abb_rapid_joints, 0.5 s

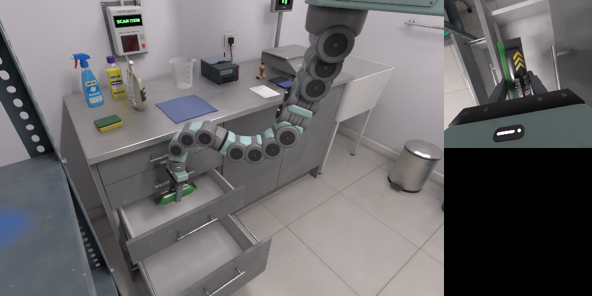R joints -29 6 -6 24 -6 -36 -40, 513 300 657, 6 14 -99, 94 -35 1, 50. Torso joints 240. Base. Camera -95 810 1457, 47 -66 -58, -81 -59 2
MoveAbsJ [-28.7,5.8,-5.5,24.4,-5.7,-36.1,-40.3], vmax, fine, tool0;
g_MoveTo 49.7;
Set_torso [239.8];
Set_base [0.0,0.0,0.0];

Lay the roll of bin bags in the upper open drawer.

MoveAbsJ [-28.6,5.9,-5.7,24.5,-6.0,-36.2,-40.4], vmax, fine, tool0;
g_MoveTo 38.0;
Set_torso [230.8];
Set_base [-0.1,-0.2,0.0];
